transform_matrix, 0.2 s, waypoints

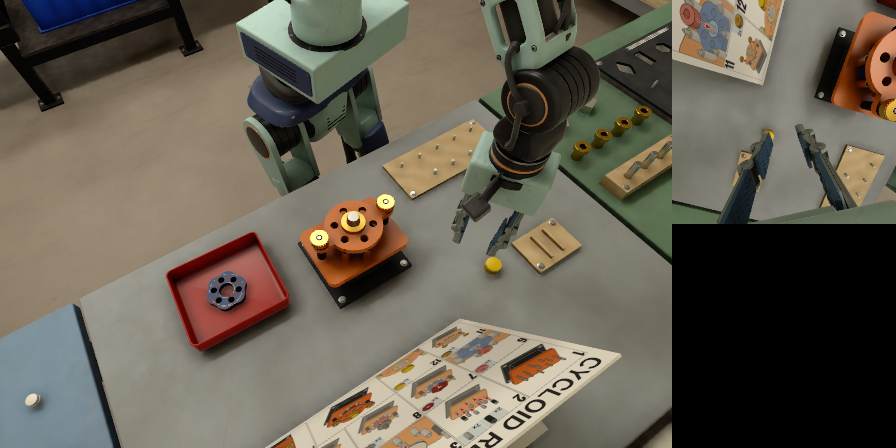R 481 -140 111, 0 -1 -100, -96 -28 0, 42. Base. Camera 566 -515 682, -39 36 -85, 73 69 -4
matrix: 0.284 -0.959 0.000 0.481 -0.959 -0.284 -0.010 -0.140 0.010 0.003 -1.000 0.111; gripper: 0.042
base: 0.000 0.000 0.000

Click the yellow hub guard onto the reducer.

matrix: 0.595 -0.804 0.004 0.509 -0.804 -0.595 -0.010 -0.114 0.010 0.003 -1.000 0.090
